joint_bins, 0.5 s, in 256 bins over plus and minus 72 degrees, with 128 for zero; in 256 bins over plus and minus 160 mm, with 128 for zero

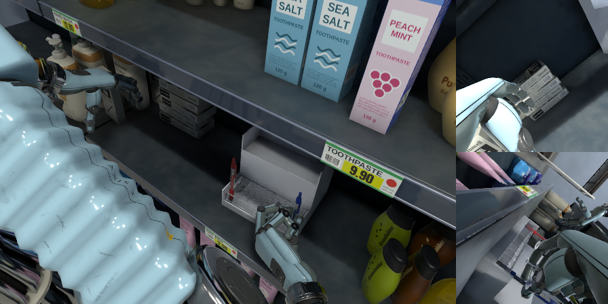R joints 19 62 -45 52 17 76 -55, 500 -380 490, 100 0 -5, 0 100 -3, 6, tips 16 77 126, 25 100 127, 6 100 127, -10 65 58, -22 62 51. L joints 4 16 -32 142 -24 -78 34, 435 85 555, 0 0 -100, -100 0 0, 108, tips 16 -23 126, 25 -155 127, 6 -155 127, -11 -156 122, -28 -156 103. Torso joints 132. Camera 100 -531 1041, 57 46 -68, 64 -77 3

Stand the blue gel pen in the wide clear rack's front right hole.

128 128 128 128 128 128 128 48 129 119 129 128 137 128 128 136 129 128 128 130 128 126 131 128 128 128 128 128 128 128 255 128 128 128 128 128 128 128 128 128 128 128 128 128 128 128 128
